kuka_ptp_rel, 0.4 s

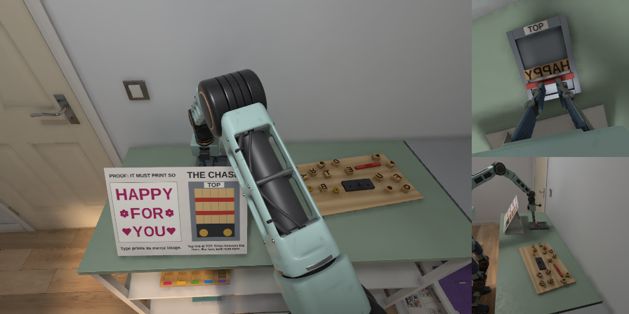R joints -24 58 -4 75 1 41 25, 627 217 874, 12 -1 -99, -6 -100 0, 27. Torso joints 428. Base. Camera 1 133 1567, 71 -2 -71, -3 -100 0

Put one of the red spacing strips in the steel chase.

PTP_REL {A1 -0.17, A2 0.64, A3 -0.13, A4 0.11, A5 0.14, A6 -0.74, A7 0.56}
GRIP(20.4)
